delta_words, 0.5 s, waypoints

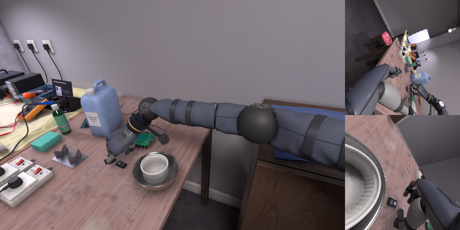R -219 452 471, -33 89 31, -71 -1 -70, 21, tips 17 22 106, 17 72 108, 6 44 74, -10 40 66, -22 39 60. L -175 357 68, 13 -17 98, 93 -31 -18, 96, tips 15 12 123, 21 -106 124, 4 -106 125, -13 -107 122, -28 -104 102. Camera 492, -4 52 85, 100 7 0

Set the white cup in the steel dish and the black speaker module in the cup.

R left 2 down 44 close 1t500500500i500500500m500500499r500500500l500500499 L down 1
